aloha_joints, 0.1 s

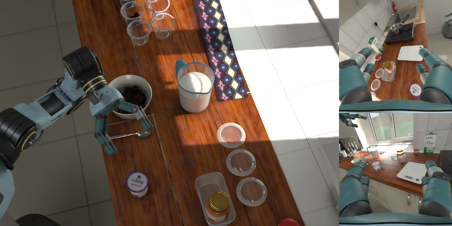R joints 5 16 -2 123 -91 71 -131, 436 -50 1062, 26 96 -7, 95 -27 -14, 112, tips 19 -66 131, 19 66 131, -19 66 131, -19 -66 131. L joints -13 48 75 140 102 -87 66, 352 356 1220, 85 -37 -36, -50 -78 -37, 92, tips 19 54 131, 19 -54 131, -19 -54 131, -19 54 131. Torso joints 693. Camera 729 -31 2240, -27 42 -86, 86 51 -3
[-0.233, 0.836, 1.313, 2.451, 1.776, -1.510, 1.149, 0.82, 0.019, 0.054, 0.131, 0.019, -0.054, 0.131, -0.019, -0.054, 0.131, -0.019, 0.054, 0.131, 0.081, 0.273, -0.027, 2.154, -1.582, 1.238, -2.291, 1.00, 0.019, -0.066, 0.131, 0.019, 0.066, 0.131, -0.019, 0.066, 0.131, -0.019, -0.066, 0.131, 0.693]

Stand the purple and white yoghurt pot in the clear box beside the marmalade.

[-0.321, 0.769, 1.282, 2.465, 1.756, -1.600, 1.171, 0.64, 0.019, 0.047, 0.132, 0.019, -0.044, 0.132, -0.019, -0.044, 0.132, -0.019, 0.044, 0.132, 0.081, 0.274, -0.026, 2.155, -1.581, 1.238, -2.290, 1.00, 0.019, -0.066, 0.131, 0.019, 0.066, 0.131, -0.019, 0.066, 0.131, -0.019, -0.066, 0.131, 0.693]
